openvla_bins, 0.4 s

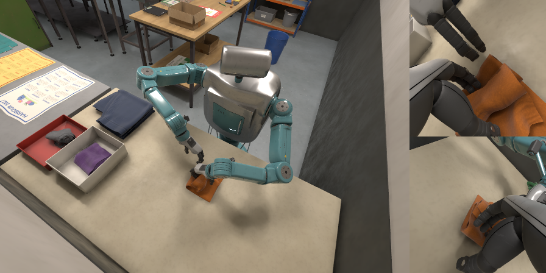R -57 98 955, -12 59 80, 81 53 -27, 60, tips 15 9 124, 21 84 126, 4 84 125. L -4 203 922, 4 67 74, 84 38 -39, 70, tips 15 -5 125, 21 -89 126, 4 -89 125. Base. Camera 1684, 7 -61 -79

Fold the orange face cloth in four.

131 146 146 128 127 127 160 128 128 128 128 128 128 128 128 128 128 128 128 128 128 128 185 128 128 128 128 129 127 128 128 127 128 128 128
